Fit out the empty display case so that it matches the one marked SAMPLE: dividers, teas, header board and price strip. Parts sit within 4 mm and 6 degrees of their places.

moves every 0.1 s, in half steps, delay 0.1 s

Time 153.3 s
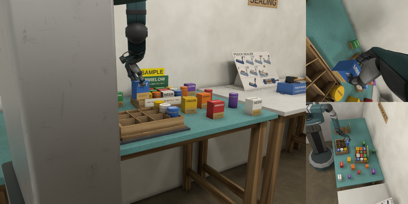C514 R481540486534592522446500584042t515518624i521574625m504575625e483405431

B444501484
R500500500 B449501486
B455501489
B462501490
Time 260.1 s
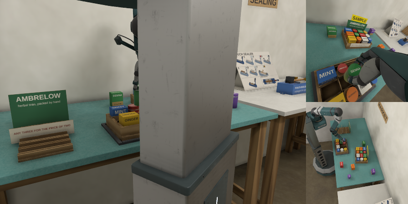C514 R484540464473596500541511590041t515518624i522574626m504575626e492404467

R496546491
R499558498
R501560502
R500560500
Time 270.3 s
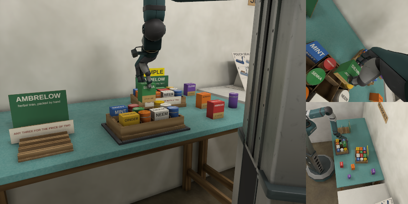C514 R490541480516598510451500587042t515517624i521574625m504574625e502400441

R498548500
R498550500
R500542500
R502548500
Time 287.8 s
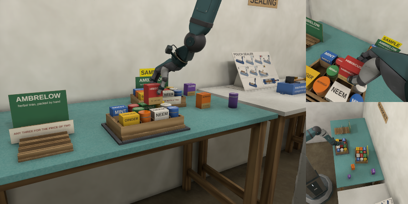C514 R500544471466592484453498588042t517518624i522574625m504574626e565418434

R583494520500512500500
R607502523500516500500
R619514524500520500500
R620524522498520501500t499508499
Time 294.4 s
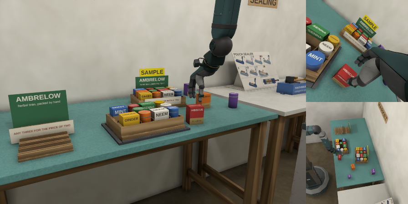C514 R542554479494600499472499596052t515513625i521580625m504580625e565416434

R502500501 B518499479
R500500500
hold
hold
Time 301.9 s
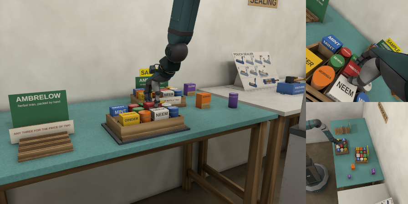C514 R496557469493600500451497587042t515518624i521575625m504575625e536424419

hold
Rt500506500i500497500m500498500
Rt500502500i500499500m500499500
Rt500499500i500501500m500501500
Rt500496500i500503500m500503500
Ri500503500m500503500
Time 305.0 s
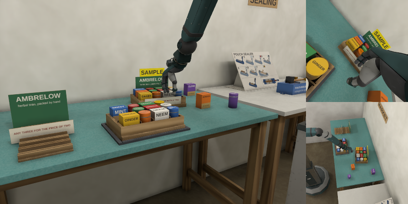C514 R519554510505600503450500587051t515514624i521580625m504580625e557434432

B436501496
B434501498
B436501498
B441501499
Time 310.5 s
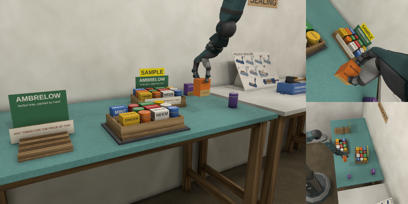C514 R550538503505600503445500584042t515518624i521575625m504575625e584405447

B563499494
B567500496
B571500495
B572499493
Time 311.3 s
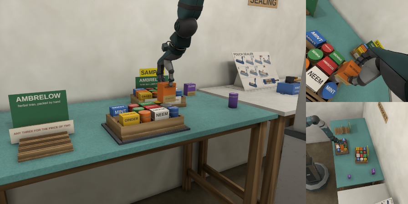C514 R508538476506600503449500586042t515518624i521575625m504575625e539405418

B565500494
B561500493
B555500494
B549500495
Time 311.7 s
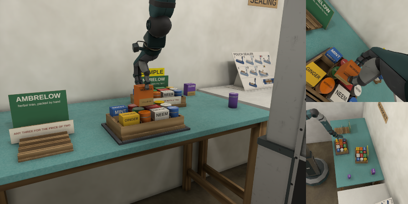C514 R486538463506600503450500587042t515518624i521575625m504575625e516405405

B542500496
B535500496
B526500497
B517500498
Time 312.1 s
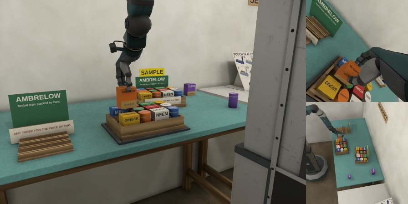C514 R471538454506600503451500587042t515518624i521575625m504575625e501405396

B508500499
hold
hold
hold
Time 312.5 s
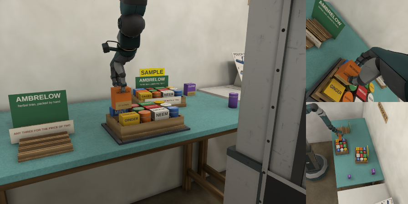C514 R468538453506600503452500588042t515518624i521575625m504575625e497405394

hold
hold
hold
hold
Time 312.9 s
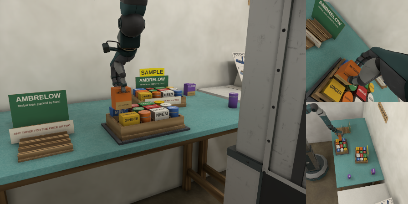C514 R468538453506600503452500588042t515518624i521575625m504575625e497405394

R505504507500502500500
R510510513
R508522512502502501500
R503532505
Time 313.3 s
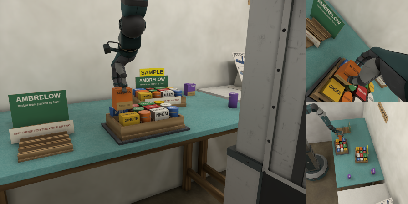C514 R469539454506600503452501588042t515518624i521575625m504575625e498407395

R502534501
R500528500500500500500
R500516500
hold
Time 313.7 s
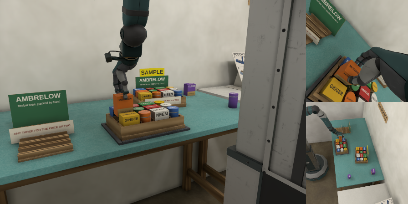C514 R469546455506600503453500588042t515518624i521575625m504575625e498413396

hold
hold
R503510500
R503522500t501508499i499496500
R502536501
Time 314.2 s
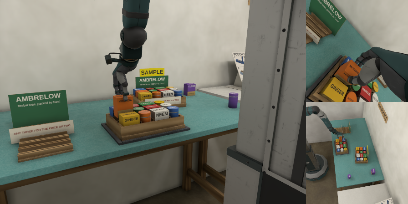C514 R469547455505600503453500588042t515518624i521575625m504575625e497414397

R502542501
R500540500
R501530498
R501516498
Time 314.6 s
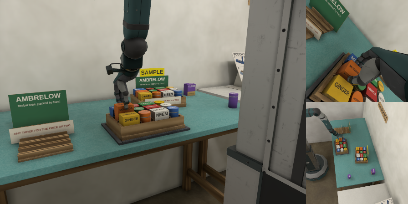C514 R470555455506600503453500588042t515518624i520575626m504575625e497421398

hold
hold
Rt500506499i500496499m500498500
Rt500502500i500499500m500499500
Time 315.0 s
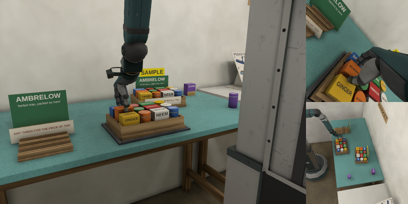C514 R470557455506600503453500588042t515518624i520575626m504575625e497423398

Rt500499500i500501500m500501500
Rt500497500i500503500m500503500
Rt500496500i500504500m500504500
hold
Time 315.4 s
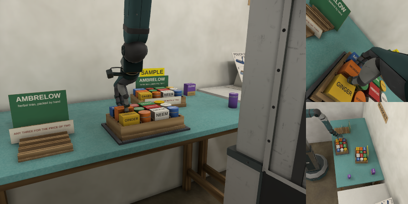C514 R470557455506600503453500588046t515516624i520577625m504577625e497423398

Ri500503500
Rt500498500i500503500
R499496502
R496472502i500504500
R487448503500498500500
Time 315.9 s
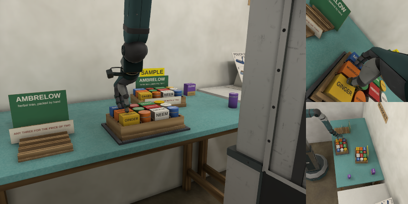C514 R470557455506600503453500588051t515513624i520579625m504580625e497423398

R445446504500490500500i501500500
R398460507501482498500t500501500
R373468510501478498500
R367470510498480499500i500499500
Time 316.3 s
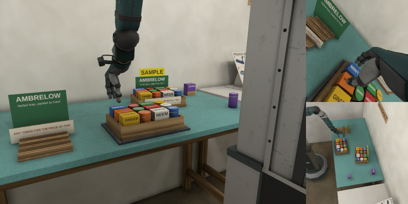C514 R459547456505600504447499585052t515513624i521581625m504580625e493417395

R367470510500480500500
R369470509500480500500
R378472506500482500500
R393476508502486501500
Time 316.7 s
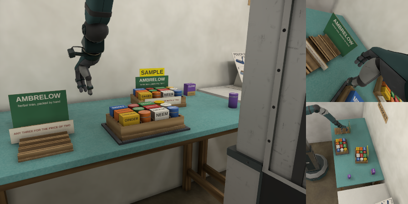C514 R432541458506600504435501576051t515514624i521580625m504580625e482421390

R421482505502490501500
R446488503502494501500
R472492500
hold
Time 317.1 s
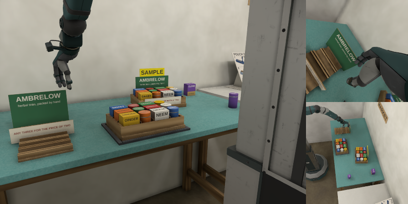C514 R414537460506600505429500571051t515514624i521580625m504580625e477428386

R498500499500500500500
hold
hold
hold
B506500496
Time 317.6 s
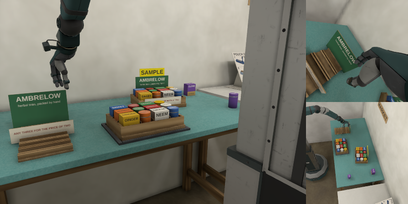C514 R413537460506600505429500570051t515514624i521580625m504580625e476428386

B517500490
B529500483
B540499477
R498500499 B550499471
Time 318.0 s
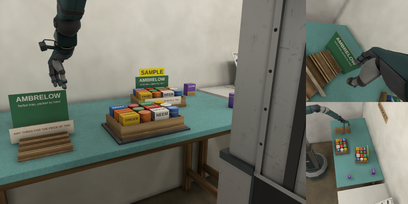C514 R410537460506600505431500573051t515514624i521580625m504580625e472428385

B558498467
R500500500 B563498465
B567498463
B568498463
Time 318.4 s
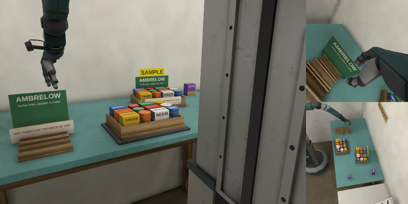C514 R402537461506600505439500579051t515514624i521580625m504580625e457428381

B567498462
B563498464
B557498468
B550498472
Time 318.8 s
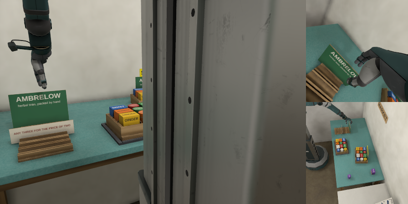C514 R392537463507600504448500585051t515514624i521580625m504580625e439428377

B540499479
R502500501 B529499485
R500500500 B516499491
hold
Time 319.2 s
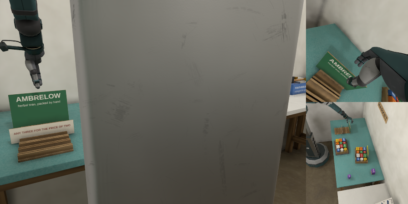C514 R387537465507600504453500588051t515514624i521580625m504580625e427428376

hold
hold
hold
hold
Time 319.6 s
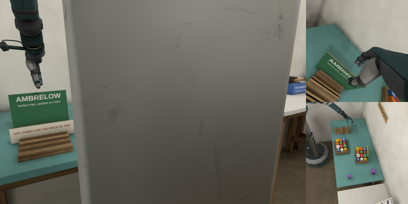C514 R387537465507600504453500588051t515514624i521580625m504580625e426428376

hold
hold
R498522499t500509500i500490500m500490500 B500500500
R496546498500498500500t500512500i500488500m500488500
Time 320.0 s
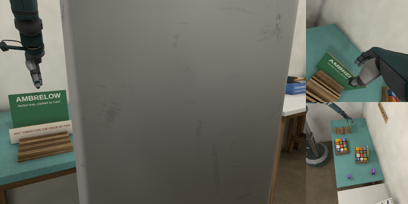C514 R387537465507600504453500588051t515514624i521580625m504579625e426428376

R498564499t500511500i500488500m500488500
R500568500t500511500i500489500m500489500
R501558498t500509500i500495500m500494500
R501540498t500504500i500495500m500495500
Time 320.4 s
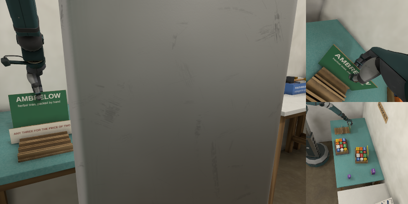C514 R386550465507600503452501588021t515528625i521564626m504564626e426441376

R500520500t500499500i500498500m500499500
R500508500t500503499i500495499m500497499
Rt500501500i500499500m500499500
Rt500505499i500497499m500498499
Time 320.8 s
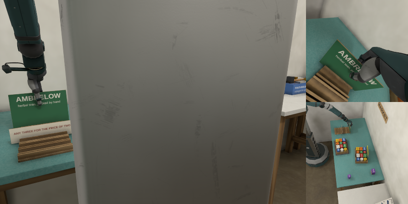C514 R386554465507600504452500588014t515531624i521560625m504561625e426447375

R500500500500500500500t499502500i500498500m500498500
Rt500506499m500497499
Rt500506499i500498500m500497499
Rt501506499i500497500m500496499
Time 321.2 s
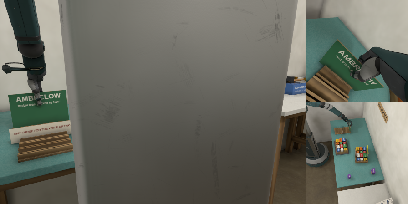C514 R386554465507600504452500588007t515536624i521558625m504558625e426448375

Rt501506499i500497499m500497499
Rt501506498i500496499m500497499
Rt501507498i500496499m500497499
Ri500496499
Rm501496498
Ri499496499
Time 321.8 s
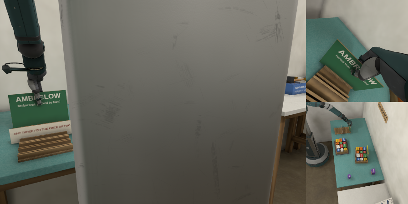C514 R386554465507600504452500588000t516540623i522554625m504554624e426448375

hold
Rm500496498
hold
R501496498
R503476499
R506452500
R522428505501500498500
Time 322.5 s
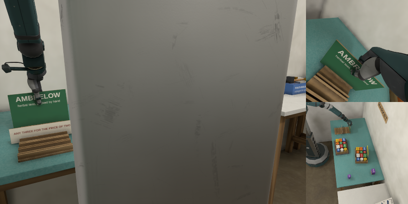C514 R386552465507600504452500588000t516540623i521554625m505554623e426445375

R541416506502500496500
R552418506500500494500
R550432505500500494500
R539450505
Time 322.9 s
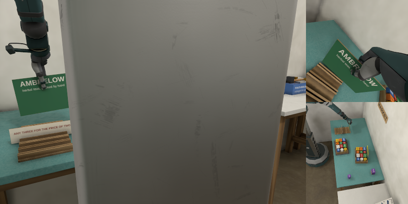C514 R393537466510599505453500588000t516540623i521554625m505553623e428426377

R526468504500500496500
R514484502
R506494502
hold
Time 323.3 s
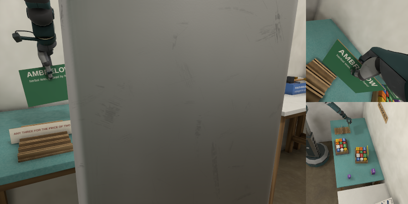C514 R399529466512599505452501588000t516540623i521554625m505553623e431418377

R502500501
hold
hold
B498500500
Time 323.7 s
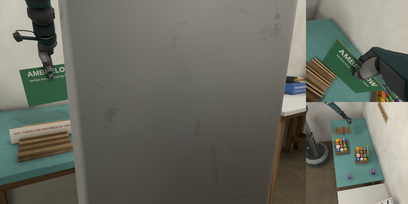C514 R400529467512599505452502588000t516540623i521554625m505553623e431418377

B491500502
B482500504
B472500506
B463500507
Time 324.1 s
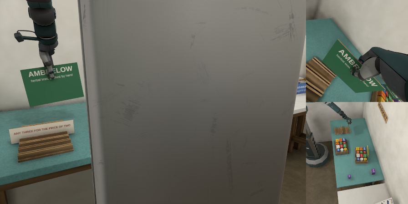C514 R401529467513599505452502588000t516540623i521554625m505553623e434418377

B454500509
B447500511
B441499513
B436499514
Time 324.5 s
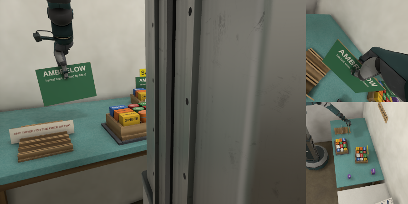C514 R415529469512599505450502586000t516540623i521554625m505553623e450418381

B432499514
B430499514
B428499516
B429499515
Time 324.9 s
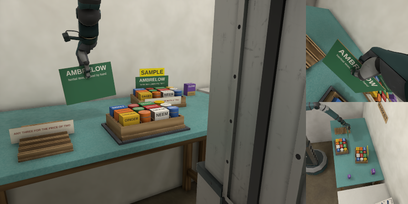C514 R436529473512599506446502584000t516540623i521554625m505553623e474418386

B431499515
B434499514
B439499513
B445499511
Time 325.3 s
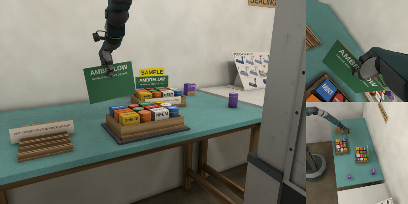C514 R456529478512599506442501582000t516540623i521554625m505553623e498418393

B451500510
B459500508
B467500508
B477500507
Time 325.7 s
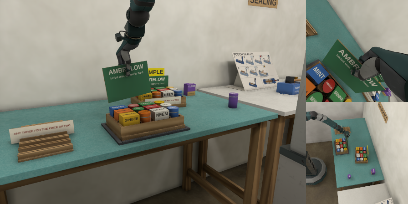C514 R472529483511599507440501580000t516540623i521554625m505553623e516418399

B486500503
hold
hold
hold
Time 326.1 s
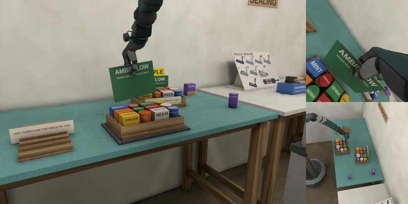C514 R476529484511599507439501579000t516540623i521554625m505553623e522418401

hold
hold
R508500498501506505500
R512500496504510509500
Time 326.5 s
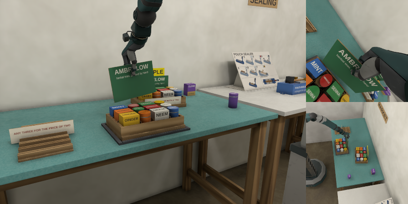C514 R476529484511599507439502579000t516540623i521554625m505553623e522418400

R515498495504512509500
R514502497502510508500
R508522498501506505500
R503540499
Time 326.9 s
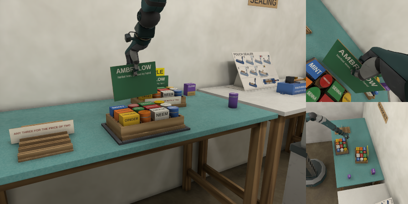C514 R479529483505600508445496584000t516540623i521554625m505553623e523416401

R500544500
R500536500
R500520500
hold
